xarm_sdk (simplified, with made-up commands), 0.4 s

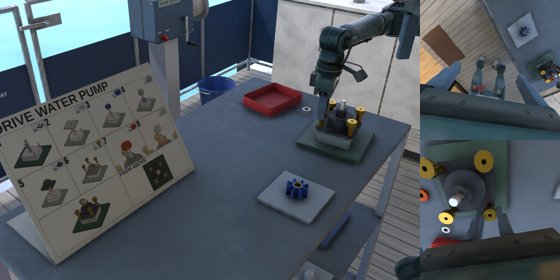R 452 -325 963, 0 0 -100, 50 87 0, 26. L 472 89 1268, 0 0 -100, 0 -100 0, 110. Base. Camera 860 672 1510, -8 -85 -53, -100 9 1
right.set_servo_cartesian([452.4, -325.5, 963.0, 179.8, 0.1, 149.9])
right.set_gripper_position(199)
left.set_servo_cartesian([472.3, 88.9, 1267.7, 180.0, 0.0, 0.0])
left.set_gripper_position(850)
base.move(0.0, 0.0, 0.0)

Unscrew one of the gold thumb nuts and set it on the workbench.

right.set_servo_cartesian([451.5, -325.4, 963.0, 179.9, -0.3, 193.2])
right.set_gripper_position(122)
left.set_servo_cartesian([472.3, 89.1, 1267.5, 180.0, 0.0, 0.0])
base.move(0.0, 0.1, 0.0)
